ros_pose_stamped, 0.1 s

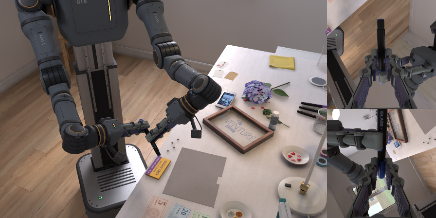R 567 36 316, -26 92 -31, -31 -38 -87, 13. L 610 59 306, -17 -68 -71, 35 -72 60, 13. Camera 1327 -172 990, -74 28 -61, 35 94 -1
right_pose: {position: {x: 0.5674, y: 0.0361, z: 0.3163}, orientation: {x: -0.806, y: 0.053, z: 0.200, w: 0.555}}
right_gripper: {position: 0.0131}
left_pose: {position: {x: 0.6101, y: 0.0593, z: 0.3058}, orientation: {x: 0.916, y: 0.134, z: -0.144, w: 0.350}}
left_gripper: {position: 0.0125}

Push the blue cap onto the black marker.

right_pose: {position: {x: 0.5675, y: 0.0357, z: 0.3164}, orientation: {x: -0.806, y: 0.053, z: 0.200, w: 0.554}}
right_gripper: {position: 0.0001}
left_pose: {position: {x: 0.6103, y: 0.0602, z: 0.3055}, orientation: {x: 0.916, y: 0.133, z: -0.144, w: 0.350}}
left_gripper: {position: 0.0003}
